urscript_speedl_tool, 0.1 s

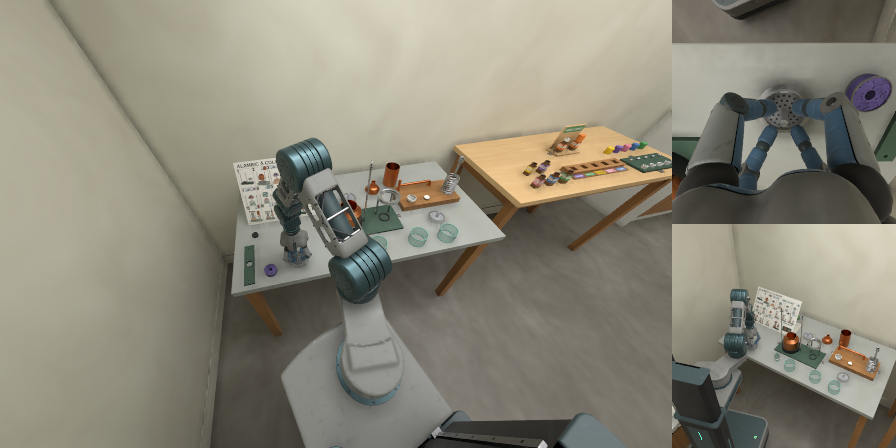R -161 791 534, 0 100 0, -85 0 53, 35, tips 0 -27 157, 28 0 157, 0 27 157, -27 0 157. Base. Camera 837, 0 75 67, 100 0 0

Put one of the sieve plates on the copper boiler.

speedl(in_tool([0.000, 0.000, 0.000, 0.00, 0.00, 0.00]), a=5)
rq_move(216)
set_thumb([0.000, -0.053, 0.018])
set_index([0.081, 0.000, 0.029])
set_middle([0.000, 0.071, 0.039])
set_ring([-0.081, 0.000, 0.029])
set_base([0.000, 0.000, 0.00])
